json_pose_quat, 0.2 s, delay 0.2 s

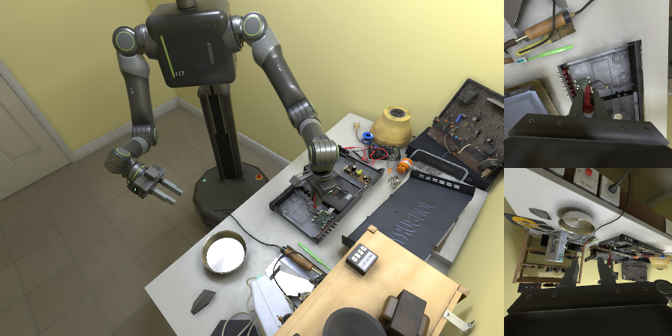R 598 -50 191, 34 79 -51, -94 27 -19, 35. L 598 401 134, 0 -1 -100, -93 -38 0, 16. Camera 1127 253 846, -70 -6 -72, 0 100 -9
{"right": {"position": [0.598, -0.050, 0.191], "rotation": [0.440, -0.559, 0.666, 0.225], "gripper": 0.035}, "left": {"position": [0.598, 0.401, 0.134], "rotation": [0.003, 0.830, -0.558, 0.002], "gripper": 0.016}}

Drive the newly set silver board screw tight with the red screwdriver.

{"right": {"rotation": [0.441, -0.559, 0.665, 0.225]}, "left": {"position": [0.599, 0.400, 0.125], "rotation": [0.002, 0.822, -0.570, 0.002], "gripper": 0.000}}
